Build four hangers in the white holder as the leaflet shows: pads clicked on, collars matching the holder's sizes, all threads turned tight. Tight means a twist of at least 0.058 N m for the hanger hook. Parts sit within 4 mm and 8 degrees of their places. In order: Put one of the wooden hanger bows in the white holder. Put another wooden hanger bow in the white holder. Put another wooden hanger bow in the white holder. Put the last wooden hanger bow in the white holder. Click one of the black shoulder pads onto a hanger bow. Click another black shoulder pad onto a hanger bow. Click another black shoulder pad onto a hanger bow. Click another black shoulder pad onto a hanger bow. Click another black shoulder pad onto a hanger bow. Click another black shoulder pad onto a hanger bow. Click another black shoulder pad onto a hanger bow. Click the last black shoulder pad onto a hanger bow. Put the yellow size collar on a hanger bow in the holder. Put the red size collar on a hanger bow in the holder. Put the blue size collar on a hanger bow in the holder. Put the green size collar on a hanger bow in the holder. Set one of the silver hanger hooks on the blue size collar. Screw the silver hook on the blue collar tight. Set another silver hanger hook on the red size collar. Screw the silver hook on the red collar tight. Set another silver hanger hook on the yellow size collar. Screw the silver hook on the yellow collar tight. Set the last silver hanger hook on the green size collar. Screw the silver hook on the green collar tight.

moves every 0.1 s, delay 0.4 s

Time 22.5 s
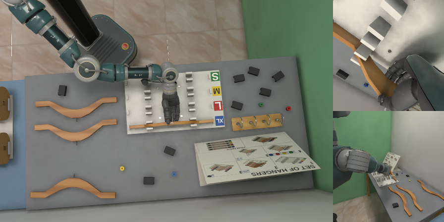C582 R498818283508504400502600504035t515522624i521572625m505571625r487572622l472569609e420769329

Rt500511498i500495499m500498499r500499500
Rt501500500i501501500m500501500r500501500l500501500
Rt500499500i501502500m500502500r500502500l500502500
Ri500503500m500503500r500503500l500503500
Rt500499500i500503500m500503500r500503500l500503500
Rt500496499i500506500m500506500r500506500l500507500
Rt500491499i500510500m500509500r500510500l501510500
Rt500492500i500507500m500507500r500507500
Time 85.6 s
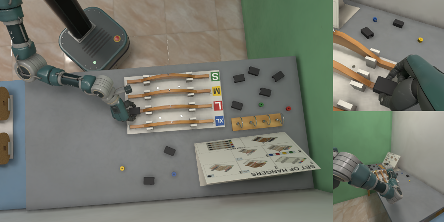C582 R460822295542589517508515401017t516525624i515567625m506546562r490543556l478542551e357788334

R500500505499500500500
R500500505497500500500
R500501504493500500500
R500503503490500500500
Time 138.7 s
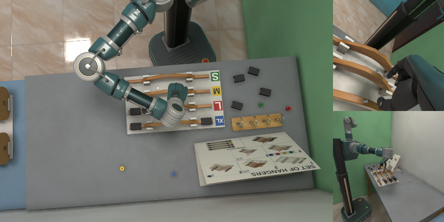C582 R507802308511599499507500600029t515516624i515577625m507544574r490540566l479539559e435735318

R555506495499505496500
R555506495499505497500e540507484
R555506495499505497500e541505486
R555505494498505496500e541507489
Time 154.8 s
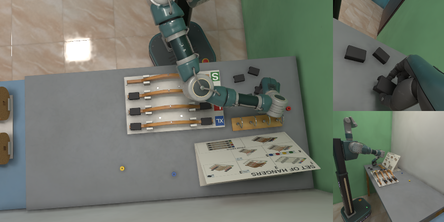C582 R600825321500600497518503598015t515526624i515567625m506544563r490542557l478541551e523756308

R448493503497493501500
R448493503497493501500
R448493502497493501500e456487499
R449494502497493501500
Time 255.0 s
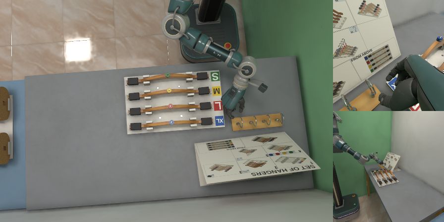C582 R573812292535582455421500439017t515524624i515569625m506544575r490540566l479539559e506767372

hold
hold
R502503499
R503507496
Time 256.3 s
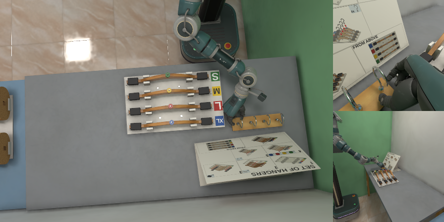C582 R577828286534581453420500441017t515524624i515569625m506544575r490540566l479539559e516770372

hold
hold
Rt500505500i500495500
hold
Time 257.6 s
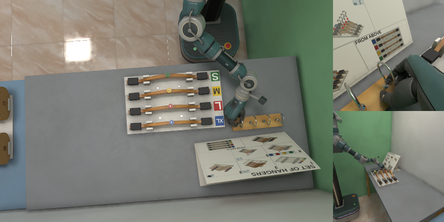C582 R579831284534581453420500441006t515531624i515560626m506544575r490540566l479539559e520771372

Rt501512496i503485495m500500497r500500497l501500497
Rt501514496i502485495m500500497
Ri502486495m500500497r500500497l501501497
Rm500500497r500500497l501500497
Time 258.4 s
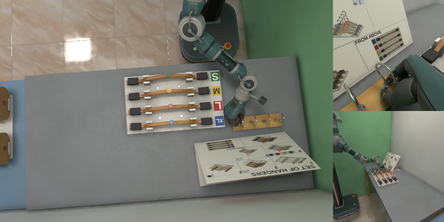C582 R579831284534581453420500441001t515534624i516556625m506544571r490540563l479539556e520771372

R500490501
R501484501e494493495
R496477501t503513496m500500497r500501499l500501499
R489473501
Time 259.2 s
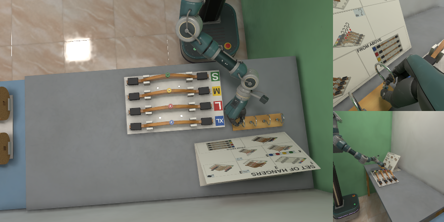C582 R577824283534581453420500441001t515534624i517556625m507544564r490541557l479541552e517769370

R448482501500501500500e458487509
R448482501500502500500e460487512
R448482501e462486513
R449483501500501500500e464484514
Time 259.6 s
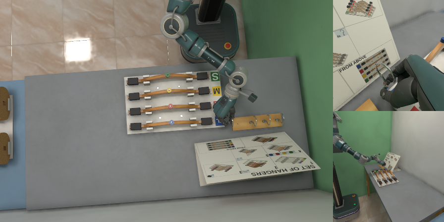C582 R561815283534581453419500442002t516534624i517556625m507545563r490542556l478542551e503765372

R448483501500501500500e466483515
R448482501500502500500e468482516
R449483502e470483517
R449483501500501500500e472482517
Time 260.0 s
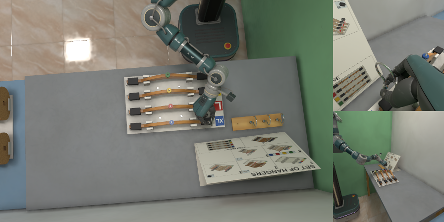C582 R539808283533581452418500443002t516534624i517556625m507545563r490542556l478542551e486760376

R454487501500501500500e477484515
R462492501
R476499501
R488504501500501501500
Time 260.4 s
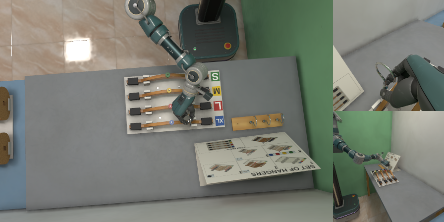C582 R517801282532582452417500445002t516534624i517556625m507545563r490542556l478542551e472752383

R497504501
hold
hold
R501500502
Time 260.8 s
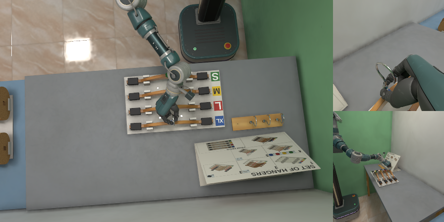C582 R503799282532582452416500446002t516534624i517556625m507545563r490542556l478542551e464747388

hold
R500500501500502500500
R500501501500505500500
R501504502500508500500
R501506502500510500500
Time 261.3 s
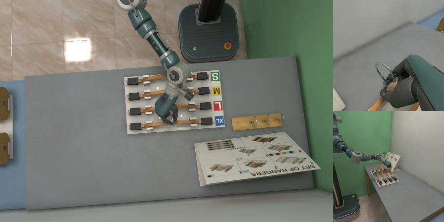C582 R503800282531582451416500446002t516534624i517556625m507545563r490542556l478542551e464748388

R501507501500509500500
R500507501
R501506501
R500505501
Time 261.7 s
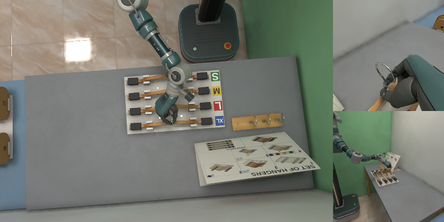C582 R502801282528582450412500452002t516534624i517556625m507545563r490542556l478542551e466749388

R501504501
R501503501
hold
hold
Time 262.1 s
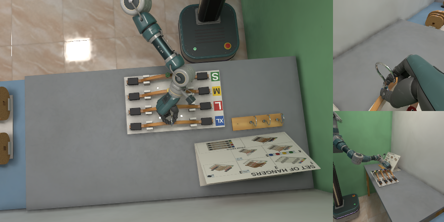C582 R502804282524582448409500459002t516534624i517556625m507545563r490542556l478542551e468752386

Rt501507498i501493498
Rt499500500i500500501
Rt500499500i500501500
Rt500498500i500501499
Rt500498500i500502499
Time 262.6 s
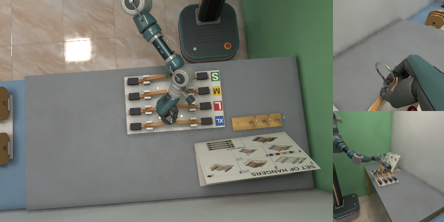C582 R502805282524582448409500459002t516534624i517556625m507545563r490542556l478542551e468752386

Rt500497500i500503500
Rt500492500i499510500m500498503r500499504l500499503
Rt500487500i499514500m500499503
Rt500490500m500499507r501497505l501498506
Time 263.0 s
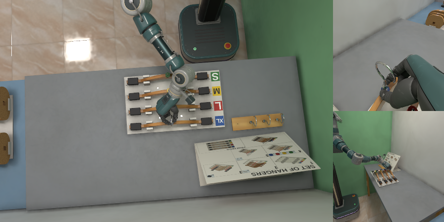C582 R502806282524582448409500459005t516532624i517558626m507545563r490542556l478542551e468752386

Rt499495500i499507500m500500506r500499505l500499503
Rm500500506r500500504l500500503
Rm500500505r500501504l500500502
Rr500500502
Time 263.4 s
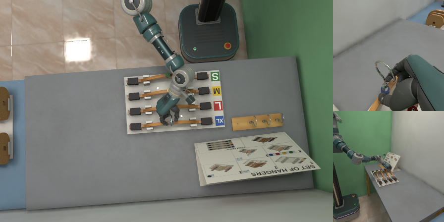C582 R502806282524582448409500459019t516523624i516569626m507544566r490541560l478541554e468752386

Rr500500502
Rl501500501
hold
R500496503
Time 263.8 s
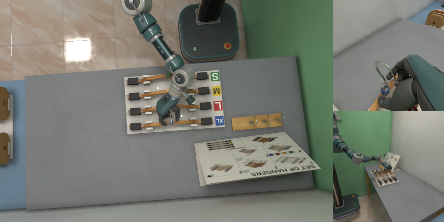C582 R502806282524582448409500459024t515520624i515574626m507544573r490540565l478540558e468752386

R499491506502500501500l500499501
R498485510505499502500
R496479512508498503500e491484500
R496476513510497505500e492482498
R496476513513497506500e495483495
R498477511515496507500
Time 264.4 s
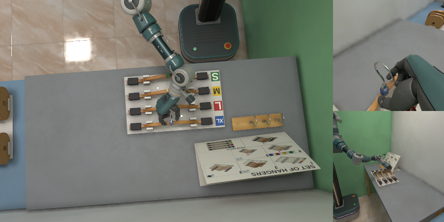C582 R502805283523583449409500459024t515520624i515574626m507544574r490540566l479540559e468752387

R499476506516496508500
R503474501516496508500
R509473496516496508500
R518477493514496507500
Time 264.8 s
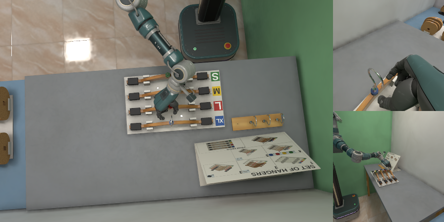C582 R499796288519590461410500456024t515520624i515574626m507544574r490540566l479539560e465745386

R530486492512497506500
R534494493509497506500
R532497495507498505500e528497478
R521498498505499503500e519496485
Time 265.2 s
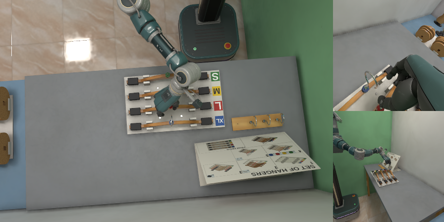C582 R499786289509598483413500450024t515520624i515574626m507544574r490540566l479539560e469740379

R510498500
hold
hold
hold
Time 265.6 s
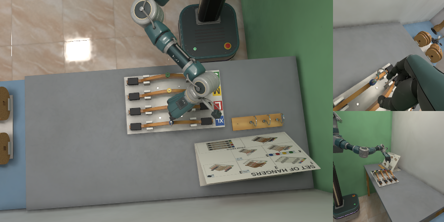C582 R511783287501600498415500447024t515520624i515574626m507544574r490540566l479539560e481738368

R501507498
R500513494
R498513489
R495509486
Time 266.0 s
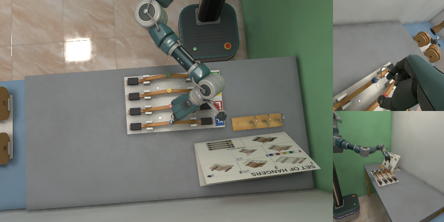C582 R513782287500600500415500447024t515520624i515574626m507544574r490540566l479539560e483738366

R491504488
R487501493
R484499500
R483499506
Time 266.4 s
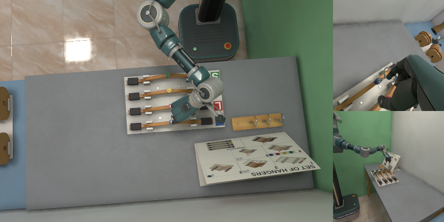C582 R513786284501600500415501447024t515520624i515574626m507544574r490540566l479539560e485739366

R487499511
R492499515
R499499518
R505499518
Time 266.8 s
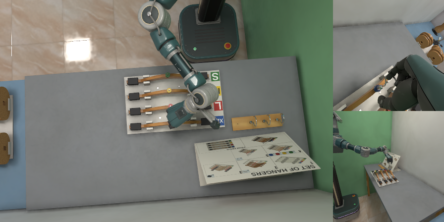C582 R508788280500600500415500447023t515520624i515573625m507544574r490540566l479539560e485739366

R511500515e496499503
R515499510
R518499504
R519499498
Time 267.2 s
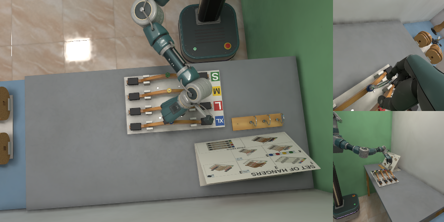C582 R504788285501600500415500447024t515520624i515574626m507544574r490540566l479539560e479739370

R515499491
R510499487
R503500485
R497500485
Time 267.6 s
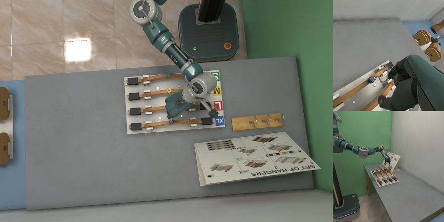C582 R509788289501600500415500447024t515520624i515575626m507544574r490540566l479539560e479739370

R491499487
R486499492i500502500
R484499498
R484499505
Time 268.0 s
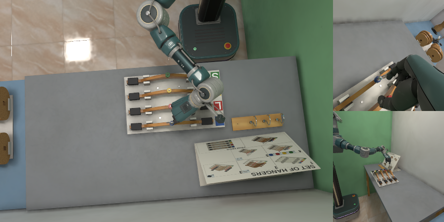C582 R513788284500600500415500447023t515520624i515573625m507544574r490540566l479539560e485740366

R487499511
R491499515
R498499517
R504499517
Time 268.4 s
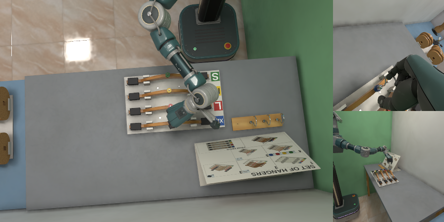C582 R508788280500600500415500447023t515520624i515573625m507544574r490540566l479539560e485739365

R510500515e495500504
R514500511e500499500
R518499505
R519499499i500498500
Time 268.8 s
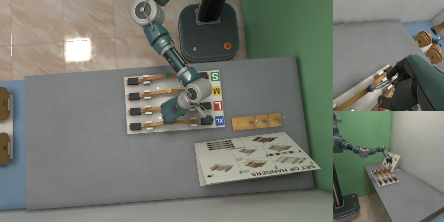C582 R504788285501600500415500447024t515520624i515574625m507544574r490540566l479539560e479739369

R516499492i500497500
R511499488
R504500485
R498500485
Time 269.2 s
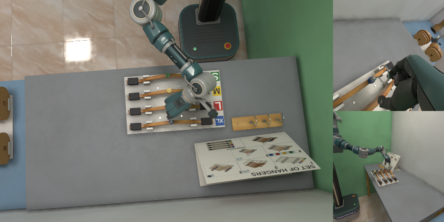C582 R508788289501600500415500447025t515520624i515576626m507544574r490540566l479539560e479739370

R492499487
R487499491i500502500
R484499497
R483499504
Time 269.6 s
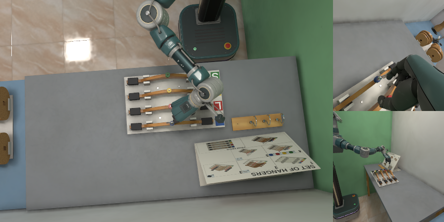C582 R513788284500600500415500447023t515520624i515573625m507544574r490540566l479539560e485740366

R487499510
R491499514
R497499517
R502499518
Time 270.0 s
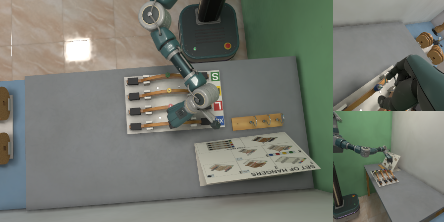C582 R508788280500600500415500447023t515520624i515572625m507544574r490540566l479539560e486739365

R509500516
R514500512e499499500
R518499506
R518498500500499500500
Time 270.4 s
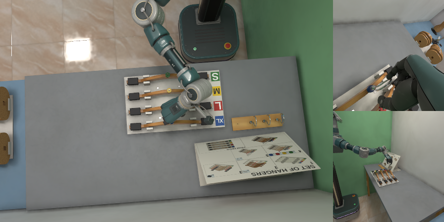C582 R504788284501600500415500447024t515520624i515574625m507544574r490540566l479539560e480739369

R516499494500495500500
R510500490500491500500
R503500488500486500500
R496499488499482500500
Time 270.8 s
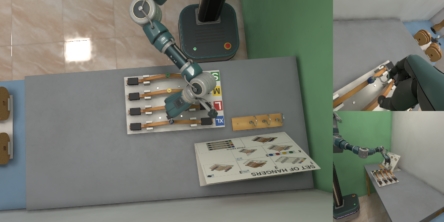C582 R508788289500600500415500447025t515520624i515575626m507544574r490540566l479539560e479739370

R489499490499481500500
R485499493499481500500
R481499499500481500500
R480499505500481500500
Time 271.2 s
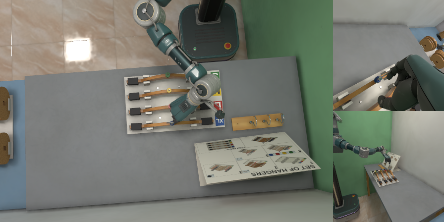C582 R513788285500600500423500437024t515520624i515574625m507544574r490540566l479539560e481739368

R482499511500481500500
R485499515499481500500e475492523
R491499519499480500500
R497499520500480500500
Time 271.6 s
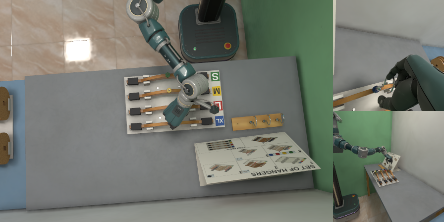C582 R507788282500600500443500418024t515520624i515573625m507544574r490540566l479539560e474738373

R504500517500481500500
R509499513500481500500
R513499507500481500500
R514499501500481499500i500498500
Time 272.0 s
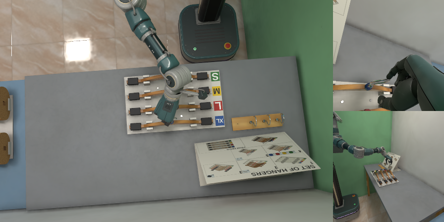C582 R500788287500600500468500405024t515520624i515574625m507544574r490540566l479539560e464735382

R513500494500481500500
R508500488500480500500
R502499485500480500500
R496499483500481500500
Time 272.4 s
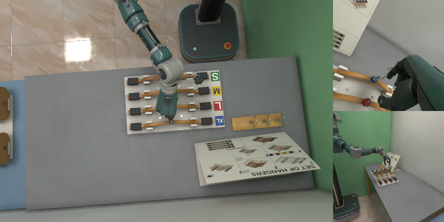C582 R502788292500600500495500400024t515520624i515575625m507544574r490540566l479539560e459734388

R490499485500481500500
R487498488499480500500i500501500
R491498494499480500500e507501492
R499499499499482500500i500501500e506500493
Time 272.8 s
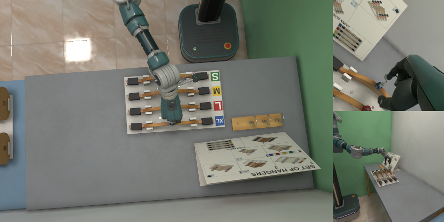C582 R506789288500600501523500403024t515520624i515573625m507544574r490540566l479539560e461734385

R502499502499488500500i500501500
R502499502
hold
hold
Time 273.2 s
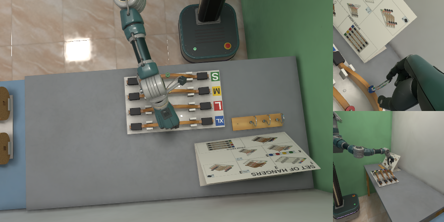C582 R501789282500600501549500413024t515520624i515573625m507544574r490540566l479539560e465735381

R501500502t500506500i500494500
R500502502t500511500i500488500
R501503501t501511498i501489498m500500499r500500499l500500499
R502503499t500501500i500498500m499500500r500501500l501500500
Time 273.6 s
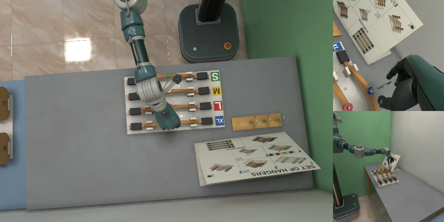C582 R502788282501600500558500419024t515520624i515574626m507544574r490540566l479539560e465735380

R504502498t500502500i500498500r500501500
R504501498500502500500t501512497i502487497m500500499r500500499l500500499
R503500499500511500500t500500501i500499500m500500501r500499500l500500501
R501500500500520500500t500504499i500496499m501500500l499500500
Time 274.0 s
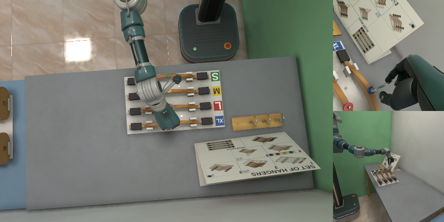C582 R502790282501600500558500418009t515530624i516563625m507544574r490540566l478539559e465735380

R500499502500524500500t499495502i498506502m500500501r500500501l500500501
R501499502500525500500i499503501
R501499501500526501500t500497501
R501499501500526500500i500502500
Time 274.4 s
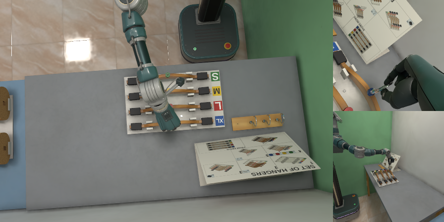C582 R502791281501600500549500413002t515534624i516559624m506544574r490540566l479539559e466735380

R501499501500526500500
R501500502500526500500
R501499501500526500500i499502501
R501499501500526500500t502500500
